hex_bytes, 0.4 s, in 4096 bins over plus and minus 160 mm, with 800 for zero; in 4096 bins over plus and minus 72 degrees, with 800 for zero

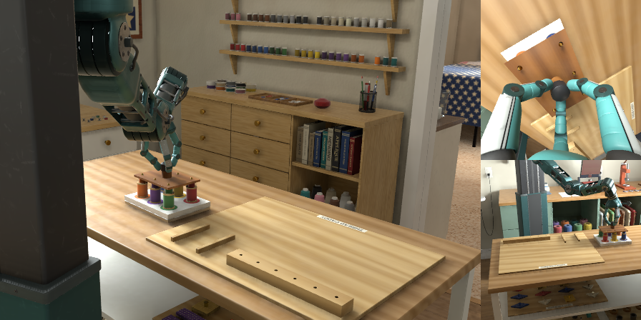R -195 438 1477, 19 97 12, 96 -16 -22, 27, tips 0 -24 152, 18 10 151, -19 11 151. Base. Camera 1404, 1 27 96, 100 -2 0

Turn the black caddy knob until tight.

80E800805721728D47E9E80080080081880C7FF7E580D800800800800
